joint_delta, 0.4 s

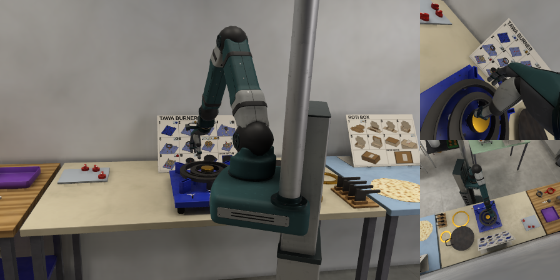R joints 57 30 116 -3 0, 365 -450 987, 0 0 -100, 54 -84 0, 73, tips 15 2 125, 24 91 126, 7 91 125. Torso joints 708. Base. Camera -73 1037 1464, 24 -94 -26, -97 -25 3

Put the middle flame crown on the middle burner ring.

R501500500500501501t500500500i500500500m500501500 B528497359
